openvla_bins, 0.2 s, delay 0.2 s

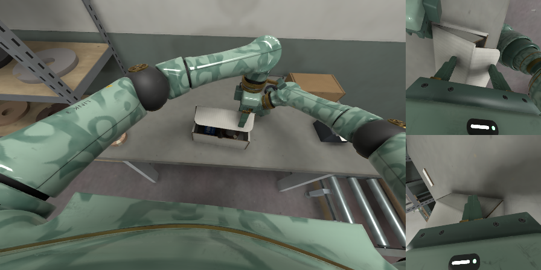R 190 -116 681, -65 19 74, 72 47 51, 0. L 145 -71 510, -2 60 80, -19 78 -59, 74. Base. Head 6 59. Camera 584, 0 -51 -86

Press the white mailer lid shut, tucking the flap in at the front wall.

128 128 127 128 128 128 0 128 135 136 165 134 125 136 128 128 128 128 128
